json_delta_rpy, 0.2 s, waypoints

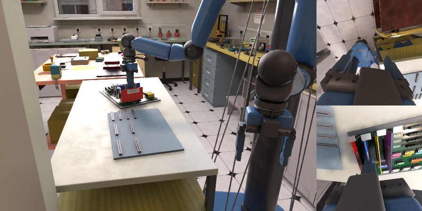R 426 -463 99, 0 0 -100, 12 -99 0, 1. L 354 365 134, 1 1 -100, 81 -59 1, 94. Base. Camera 797 744 477, -37 -85 -37, -92 40 0

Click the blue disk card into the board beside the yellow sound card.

{"right": {"position": {"x": 0.1, "y": 0.0, "z": -10.3}, "grip": 0.00}, "left": {"position": {"x": -0.1, "y": 0.2, "z": 0.0}}}
